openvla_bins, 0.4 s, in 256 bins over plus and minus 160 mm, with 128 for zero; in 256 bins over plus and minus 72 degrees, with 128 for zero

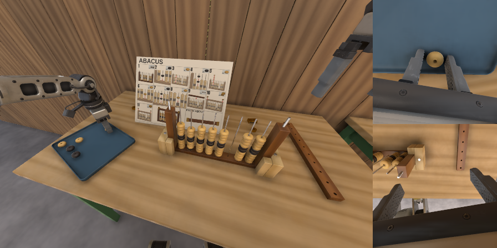R 337 -69 256, 0 76 66, 100 1 -2, 110. L -359 18 567, 0 76 65, -70 -47 54, 36. Base. Head 1 41. Camera 402, 0 -76 -66

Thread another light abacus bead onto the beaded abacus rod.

128 128 128 128 128 128 255 128 128 128 129 128 128 30 128 128 128 128 128
